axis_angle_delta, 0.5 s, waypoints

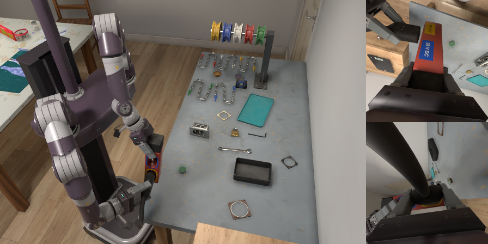R 408 -166 181, 41 90 -15, -10 -11 -99, 69. L 381 -51 301, 45 8 -89, -32 95 -8, 63. Base. Camera 892 -668 1204, -37 62 -69, 88 48 -4

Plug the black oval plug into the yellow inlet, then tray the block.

right position: -0.8 2.2 -0.1; rotation: -0.63 -0.73 0.27 0.3; gripper: 6.0
left position: -0.1 0.0 0.2; rotation: -0.63 -0.77 -0.10 0.1; gripper: 5.3
base: 0.0 0.0 0.0
